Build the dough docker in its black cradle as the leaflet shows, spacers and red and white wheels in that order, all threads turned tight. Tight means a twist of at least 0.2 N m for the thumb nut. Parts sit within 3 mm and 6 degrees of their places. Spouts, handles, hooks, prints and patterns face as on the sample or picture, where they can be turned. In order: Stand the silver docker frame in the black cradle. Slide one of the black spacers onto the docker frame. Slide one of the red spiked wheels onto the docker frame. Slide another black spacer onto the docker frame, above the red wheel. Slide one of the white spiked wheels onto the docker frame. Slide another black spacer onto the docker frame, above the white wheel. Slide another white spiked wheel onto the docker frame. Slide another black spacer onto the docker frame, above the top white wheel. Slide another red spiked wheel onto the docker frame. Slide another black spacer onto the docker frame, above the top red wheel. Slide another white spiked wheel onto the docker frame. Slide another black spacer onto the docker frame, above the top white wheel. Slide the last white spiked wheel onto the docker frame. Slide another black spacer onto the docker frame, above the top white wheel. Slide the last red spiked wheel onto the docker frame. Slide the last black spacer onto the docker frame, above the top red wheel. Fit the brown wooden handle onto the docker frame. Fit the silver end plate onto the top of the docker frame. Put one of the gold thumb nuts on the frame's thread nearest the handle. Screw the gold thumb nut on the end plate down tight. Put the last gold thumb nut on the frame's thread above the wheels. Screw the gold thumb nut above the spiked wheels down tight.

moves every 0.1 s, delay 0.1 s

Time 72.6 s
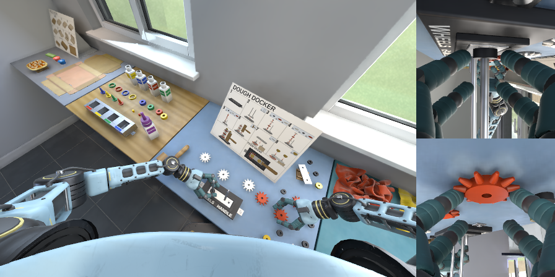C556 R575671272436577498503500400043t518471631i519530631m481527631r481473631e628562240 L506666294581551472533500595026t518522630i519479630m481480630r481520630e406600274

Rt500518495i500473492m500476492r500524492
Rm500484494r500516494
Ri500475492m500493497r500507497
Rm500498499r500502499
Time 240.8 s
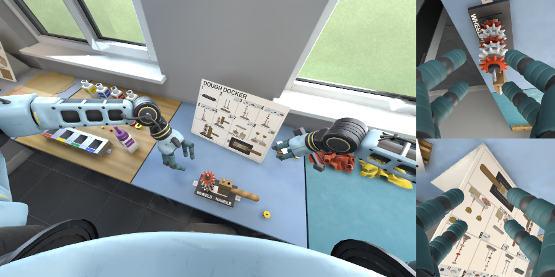C556 R574627325483593534410500456043t518471632i519529631m481529631r481471631e627557248 L475623311536591478554500584035t518525632i519474631m481474631r481526631e392550287

R543546533485508493500t500499500 L458500545
R546548535484508493500i500501500m500501500r500499500 L466500536
R547549534483509493500 L479500521
R546547533484508493500 L490499509
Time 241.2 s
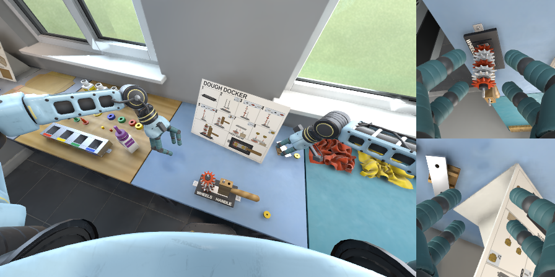C556 R590643336492598517407499464045t518469631i519530631m481530631r481470631e622563262 L462623325536590477554500584035t518525632i519474631m481474631r481526631e391551285

R539540527487507494500
R530530521490506495500
R518518512
hold
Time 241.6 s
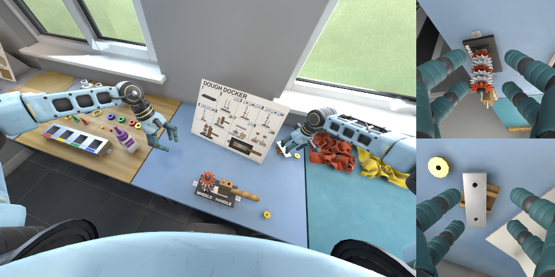C556 R602657345499600501404499472045t518469631i519531631m481531631r481469631e611570275 L460623327536591478554500584035t518525632i519474631m481474631r481526631e391551285

hold
hold
hold
R498504505500500500500 L500500499
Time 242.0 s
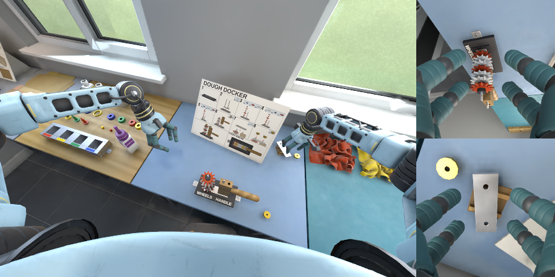C556 R604658346500600500404500473045t518469631i519531631m481531631r481469631e611570276 L461623327536591478554499584035t518525632i519474631m481474631r481526631e391551285

R496509512
R494517519
R493523522
R494526519
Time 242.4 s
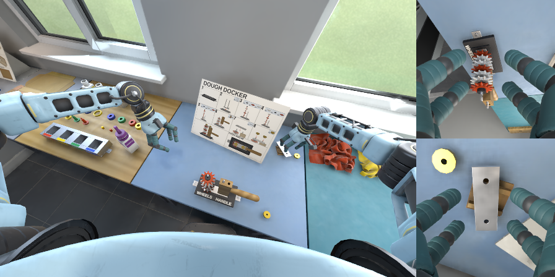C556 R603662351500600500404500473045t518469631i519531631m481531631r481469631e603575283 L461623327536591478554500584035t518525632i519474631m481474631r481526631e391551285

R495525513
R497519506
R498513501
R499507499
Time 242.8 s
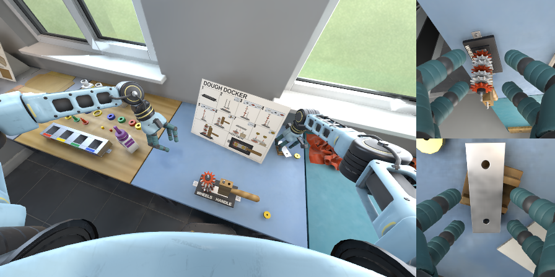C556 R601671355499600500404499473045t518469631i519531631m481531631r481469631e592581287 L461623327536591478554500584035t518525632i519474631m481474631r481526631e391551285

R500503498
hold
hold
hold
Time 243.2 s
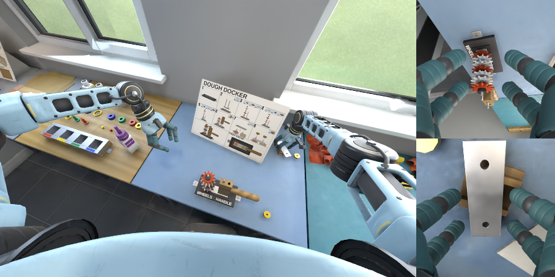C556 R601672356500600500404499473045t518469631i519530631m481531631r481469631e590581288 L461623327536591478554499584035t518525632i519474631m481474631r481526631e391551285

R500502498500505499500
R500502498500510499500i500501501
R500503498501511499500i500502501
R500504499501510499500
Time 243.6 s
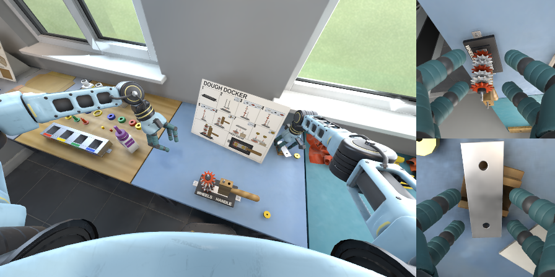C556 R601672356500600499402500480044t518469631i519530631m481531631r481469631e590581289 L461623327536591478554499584035t518525632i519474631m481474631r481526631e391551285

R500505499i500503501
Rt500507500i500496501m500494500r500506500
Rt500505500i500498501m500496500r500504500
R501505500501501499500t500505499i500494500m500492499r500508499
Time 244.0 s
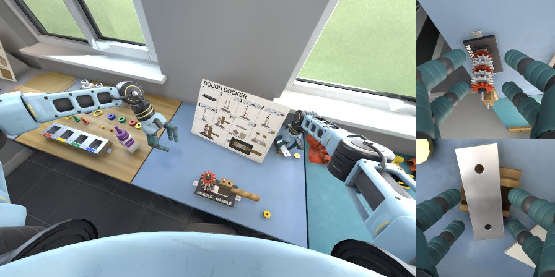C556 R601672356500600499401499486039t518473632i519528630m481528631r481472631e589582289 L461623327536591478554499584035t518525632i519474631m481474631r481526631e391551286

Rt500508497i500486497m500486496r500513496
Rt500514495i500478494m500479493r500521493
Rm500483494r500517494
Rt500510497i500486497m500483495r500516495
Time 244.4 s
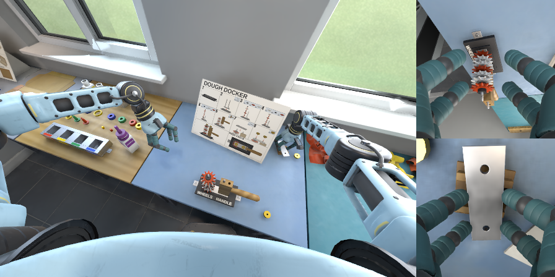C556 R601672356500600499401500487028t518478630i519521629m481523630r481478630e589582289 L461623327536591478554499584035t518525632i519474631m481474631r481526631e392551285

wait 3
Rt500505499i500493499m500491498r500508498
Rt500501500i500500499m500500499r500499500
Rt500498500i500502500m500502500r500498500
R501504498t500497500i500503501m500503500r500497500
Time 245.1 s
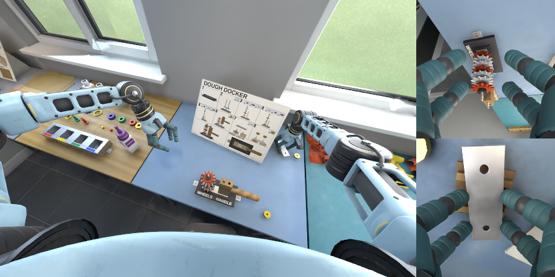C556 R601672356500600500401500487029t518477630i519522628m481524630r481477630e589582289 L461623327536591478554499584035t518525632i519474631m481474631r481526631e392551286

Ri500503501
hold
hold
Ri500504502
Ri500505503
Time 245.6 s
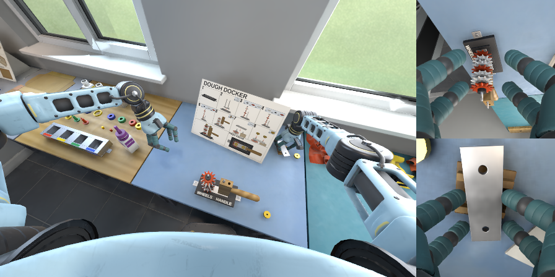C556 R601672356500600500401500487032t518474630i519522628m481526630r481475630e589582289 L461623327536591478554499584035t518525632i519474631m481474631r481526631e391551285

hold
Ri500506503
hold
R501501498t500499500i500508503m500501500r500499500
R501498498i500509503
R501496499i500509503
R500496499501501500500i500509502
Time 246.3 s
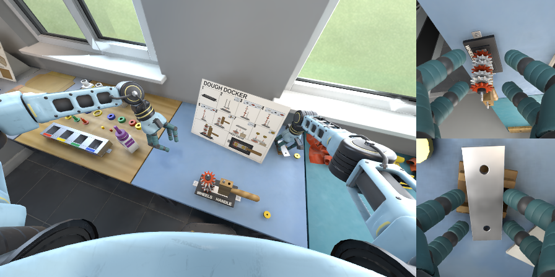C556 R601672355500600500401500487037t518473630i519526630m481527630r481474630e590581288 L461623327536591478554500584035t518525632i519474631m481474631r481526631e391551285

R499496500501503500500i500506501m500501500r500499500
R499497500500505500500t500498500i500499500m500502500r500498500
R499500500500504500500t500498501i500498500m500502501r500497501
R500503499t500498501m500502501r500497501
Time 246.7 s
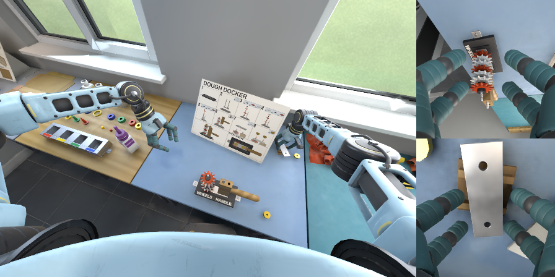C556 R601671356500600500400500491042t518472630i519530631m481528630r481473630e590581289 L461623327536591478554500584035t518525632i519474631m481474631r481526631e391551285

R500505499t500498501
R500504498m500501500
R499503498
hold
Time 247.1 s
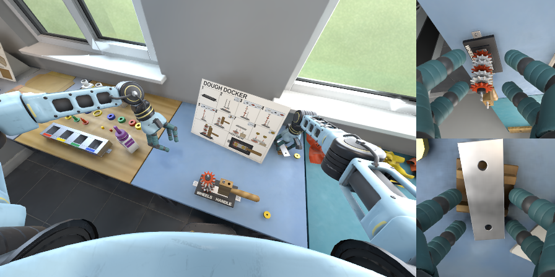C556 R601673356500600500400500492043t518470631i519530631m481530631r481471631e585583290 L461623327536591478554500584035t518525632i519474631m481474631r481526631e391551285

hold
hold
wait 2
R499497497t500506500i500495500m500494500r500506500
R499496497t500502500i500498500m500498500r500502500
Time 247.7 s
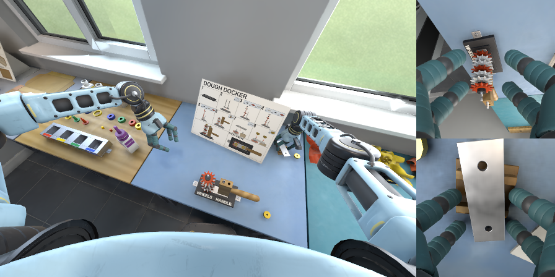C556 R601673356500600500400500492043t518470631i519529631m481530631r481471631e584583290 L461623327536591478554500584035t518525632i519474631m481474631r481526631e391551285

Rt500506499i500492499m500491499r500509499
Rt500505500i500496500m500495500r500505500
Ri500496500
Rt500499500i500496500m500501500r500499500
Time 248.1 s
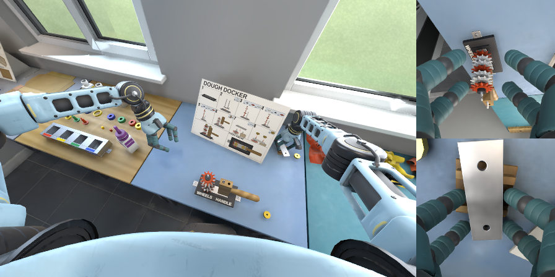C556 R601673356500600500400500492032t518476631i519524631m481525631r481477631e586582289 L461623327536591478554500584035t518525632i519474631m481474631r481526631e391551285

Rt500503499i500495499m500493498r500505499
Rt500509497i500488497m500486496r500513496
Rt500514496i500482494m500479493r500520493
hold
hold
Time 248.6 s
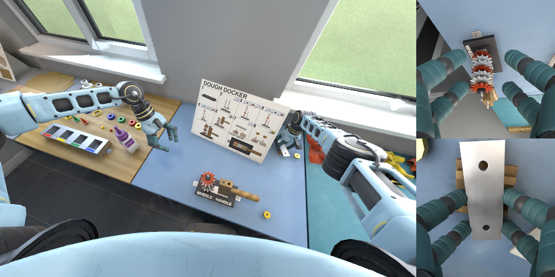C556 R601673356500600500400500492028t518478631i519522631m481523631r481478630e586582289 L461623327536591478554500584035t518525632i519474631m481474631r481526631e391551285

R499497498
R499494498i500482493
R500488498
R500483497e520487496
R500481497
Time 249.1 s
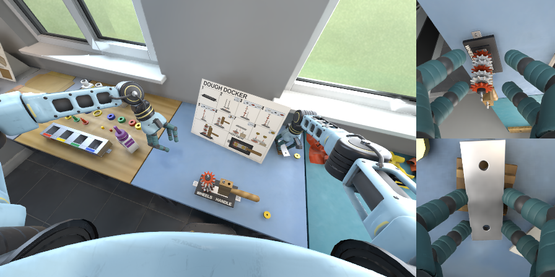C556 R601671356500600500400500492028t518478631i519522631m481523631r481479630e591580288 L461623327536591478554500584035t518525632i519474631m481474631r481526631e391551284

R499482497
R499487498
hold
hold
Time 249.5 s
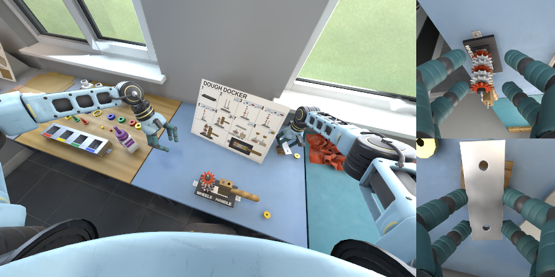C556 R601666356500600500400500492028t518478631i519522631m481523631r481479630e595577287 L461623327536591478554500584035t518525632i519474631m481474631r481526631e391551285

R499498498
hold
hold
hold
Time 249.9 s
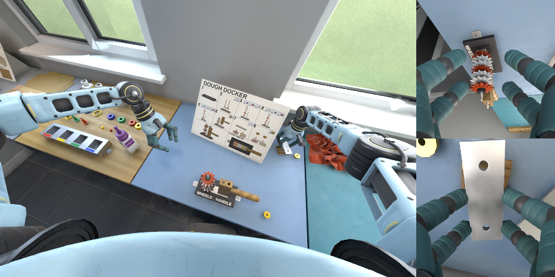C556 R601666356500600500400500492028t518478631i519522631m481523631r481479630e595577287 L461623327536591478554500584035t518525632i519474631m481474631r481526631e391551285

hold
R499498498
R499498497
hold
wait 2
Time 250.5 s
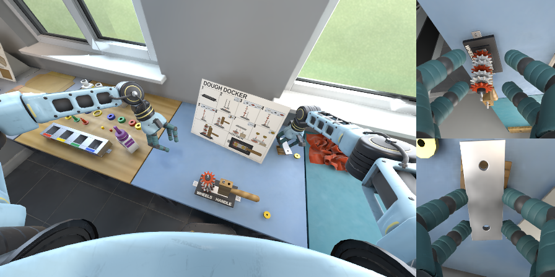C556 R601666356500600500400500492028t518478631i519522631m481523631r481479630e596577287 L461623327536591478554500584035t518525632i519474631m481474631r481526631e391551285

R498492486500493500500
R495485471500485500500
R487476454500475500500
R477469442500468500500
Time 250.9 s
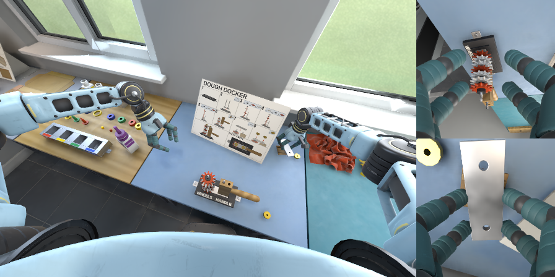C556 R599662348501600500403501477028t518478631i519522631m481523631r481479630e607572279 L461623326536591477554500584035t518525632i519474631m481474631r481526631e391551284

R462464441499467500500
R448464446499469501500e524478474
R436466456499473501500
R429467463499475501500
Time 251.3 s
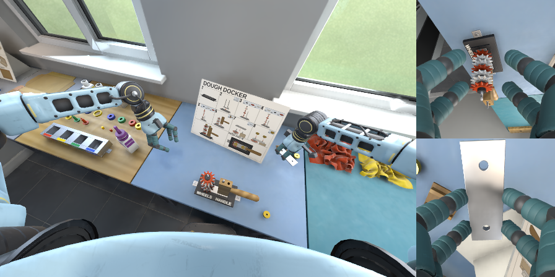C556 R584650330501600501418501443028t518478631i519522630m481523631r481479630e618564269 L461623327536591478554500584035t518525632i519474631m481474631r481526631e391551285

R426469469498478500500
R424470473498480500500
R422471475499481500500
R421471476499481501500e474497535
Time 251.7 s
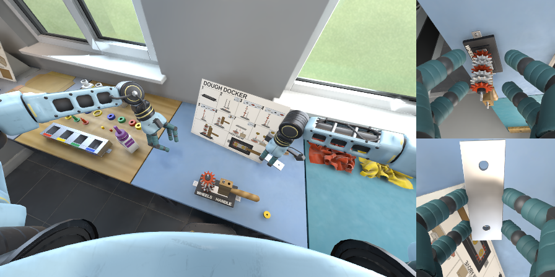C556 R558640320501600500435501424028t518478631i519522630m481523631r481478630e615563274 L461623327536591477554500584035t518525632i519474631m481474631r481526631e391551285

R422472476499481501500
R422472476499481500500
R422472476500481500500
R425472477500481501500
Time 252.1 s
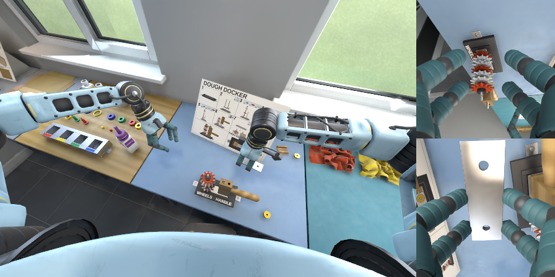C556 R531630312501600500453501411028t518478631i519522630m481523631r481478630e602562287 L461623327536591478554500584035t518525632i519474631m481474631r481526631e391551285

R436476480500484501500
R451481483500488501500
R471488490500493501500e475495513
hold
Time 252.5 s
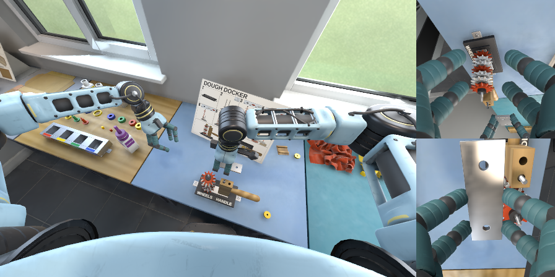C556 R512623306501600500468501405028t518478631i519522630m481523631r481479630e588561296 L461623327536591478554499584035t518525632i519474631m481474631r481526631e392551285

hold
R501499498
hold
R500500498
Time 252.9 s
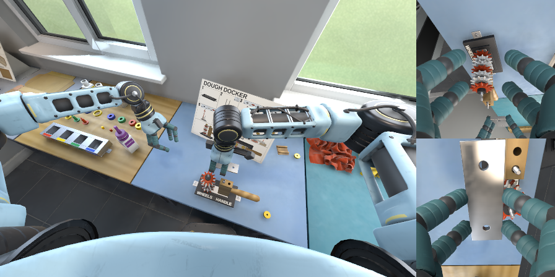C556 R511623306500600500469500405028t518478631i519522630m481523631r481478630e587561296 L461623327536591478554500584035t518525632i519474631m481474631r481526631e391551285

R497503495
R493507491500500499500
R488512485500501499500
R484515481500502499500
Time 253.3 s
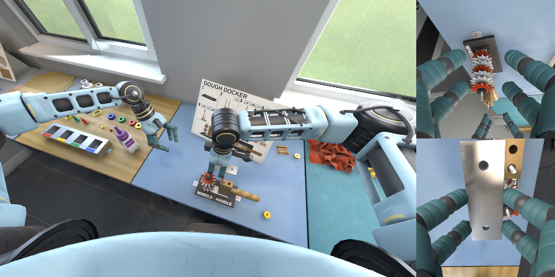C556 R509626303501600500469500405028t518478631i519522630m481523631r481478630e584562297 L461623327536591478554500584035t518525632i519474631m481474631r481526631e391551285

R484515482500502499500
R487512485
R493510490
R497508495
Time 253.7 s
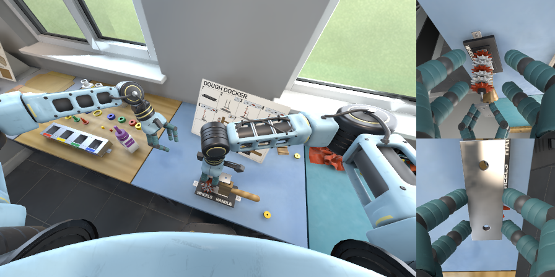C556 R504631298502600500467501406028t518478631i519522630m481523631r481478630e579565298 L461623327536591478554499584035t518525632i519474631m481474631r481526631e391551285

R500508498
R501507499
hold
hold
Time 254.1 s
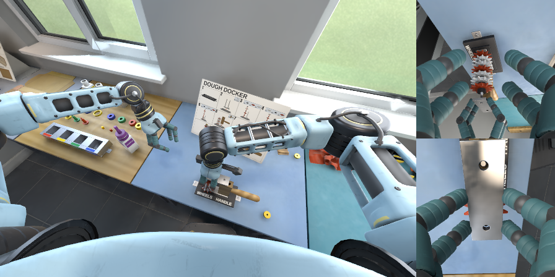C556 R504633298502600500467500406028t518478631i519522630m481523631r481478630e579567298 L461623327536591478554499584035t518525632i519474631m481474631r481526631e391551285

R501500499
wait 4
R502499499
hold
R502499499
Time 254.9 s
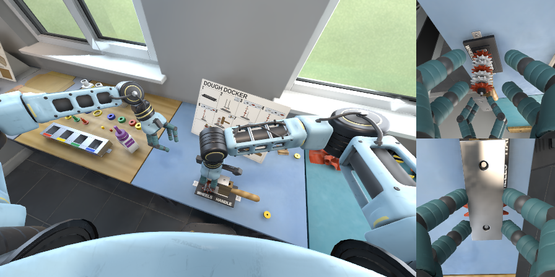C556 R504634298502600500467500406028t518478631i519522630m481523631r481478630e579567298 L461623327536591478554499584035t518525632i519474631m481474631r481526631e391551285

hold
hold
R501500499
R501502499
R501505499
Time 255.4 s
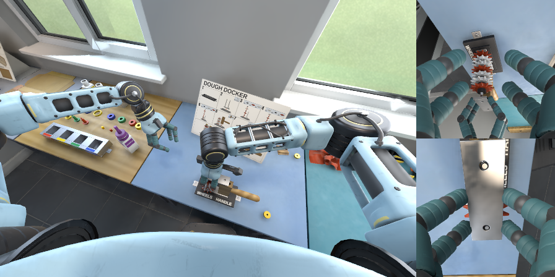C556 R504634298502600500467500406028t518478631i519522631m481523631r481478630e579567298 L461623327536591478554499584035t518525632i519474631m481474631r481526631e391551285

R501507499
R501507499
R501506499
hold
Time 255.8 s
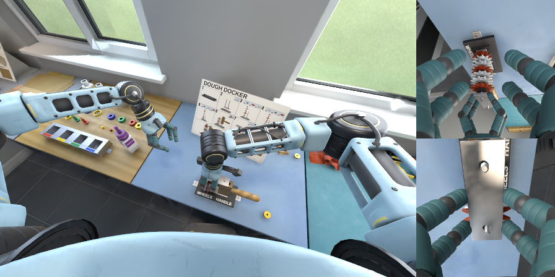C556 R504637298501600500467500406028t518478631i519522630m481523631r481479630e579568298 L461623327536591478554499584035t518525632i519474631m481474631r481526631e391551285

hold
hold
R501500499t500509498i500486495m500485496r500514496
Rt500503500i500495499m500495499r500505499
Rt500499500i500501500m500501500r500499500
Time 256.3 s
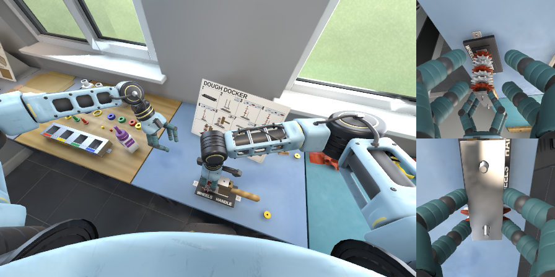C556 R504637298501600500467500406029t518477631i519522631m481523631r481478631e579569298 L461623327536591478554499584035t518525632i519474631m481474631r481526631e391551285

Rt500497500i500503500m500503500r500497500
Rt500495500i500505500m500505500r500495500
Rt500494500i500506500m500506500r500493500
Rt500496500m500504500r500495500
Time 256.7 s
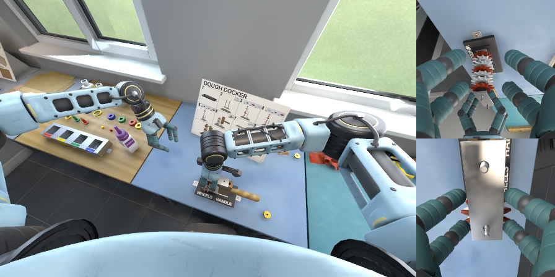C556 R504637298502600500467500406039t518472631i519527631m481528631r481473631e579569298 L461623327536591478554499584035t518525632i519474631m481474631r481526631e391551285

Rm500502500
hold
hold
R501495499
R502489499
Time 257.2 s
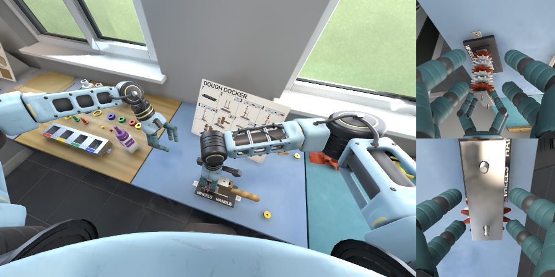C556 R504637298502600500467500406043t518470631i519530631m481530631r481471631e579568298 L461623327536591478554499584035t518525632i519474631m481474631r481526631e391551285

R508481501501501501500t500504499i500494499m500494499r500506499
R518476504501503502500t500503500i500497500m500497500r500503500
R534477509502505504500t500505499i500493499m500493499r500507499
R551484514502507506500t500500501i500500501m500500501r500499500
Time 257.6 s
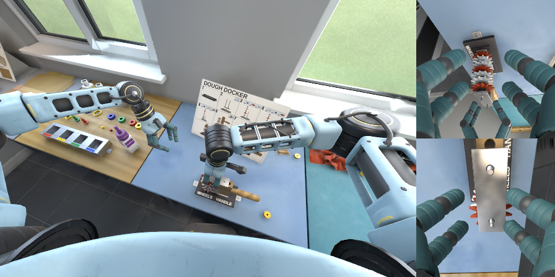C556 R510630300499600501464501407036t518474631i519526630m481526631r481475630e586565296 L461623327536591478554499584035t518525632i519474631m481474631r481526631e392551285

R566496519504510509500r500499501
R575507523505513510500e573493445
R579516524505514510500m500501500e566494437
R579521525506515510500
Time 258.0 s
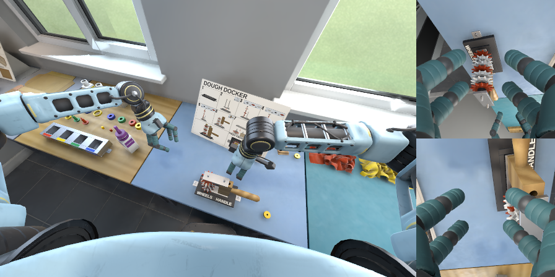C556 R533631308488599507452500412038t518473631i519527631m481527631r481473631e611562279 L461623327536591478554499584035t518525632i519474631m481474631r481526631e391551285

R578525525507515509500
R578528526507515509500
R578530525508515508500
R578530525508516508500
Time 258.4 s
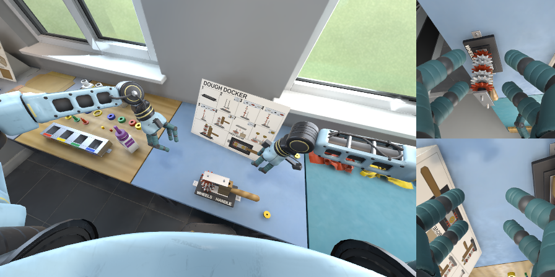C556 R560640319478596517437499422038t518473631i519527631m481527631r481473631e624562258 L461623327536591478554499584035t518525632i519474631m481474631r481526631e391551285

R577531525509516508500
R577531525509516508500
R576531525510516507500
R576530525510516506500
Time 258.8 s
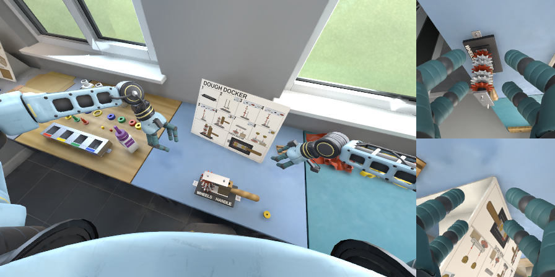C556 R586651328472591531423499436038t518473631i519527631m481527631r481473631e626562250 L461623327536591478554499584035t518525632i519474631m481474631r481526631e391551285

R576531525511516506500
R574530525511516506500
R563526521509514504500
R548520516507511503500e492519513
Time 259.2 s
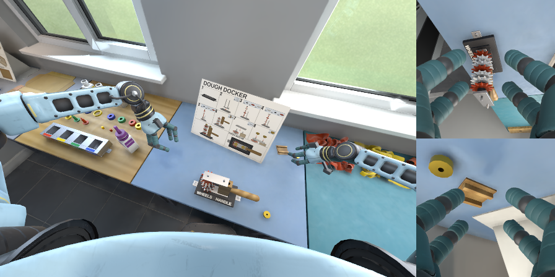C556 R612662337473584546413499450038t518473631i519527631m481527631r481473631e625568251 L461623327536591478554499584035t518525632i519474631m481474631r481526631e391551285

R528511509505507501500
hold
R501501501
hold
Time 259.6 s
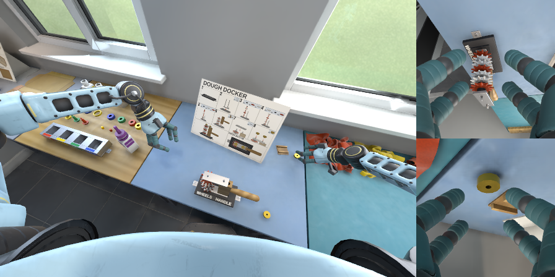C556 R620664340475582551410500456038t518473631i519527631m481527631r481473631e623570253 L461623327536591478554500584035t518525632i519474631m481474631r481526631e391551285

hold
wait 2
R498499500
R497499500
R497499500
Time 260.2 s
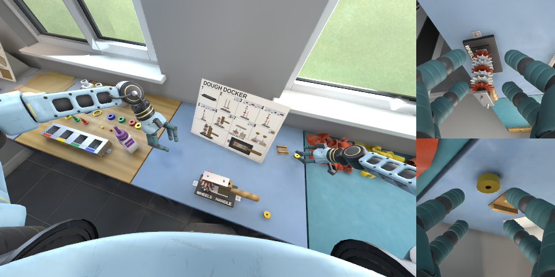C556 R619664340475582551410500456038t518473631i519527631m481527631r481473631e623570253 L461623327536591478554500584035t518525632i519474631m481474631r481526631e391551285

hold
hold
hold
R498502502500507500500
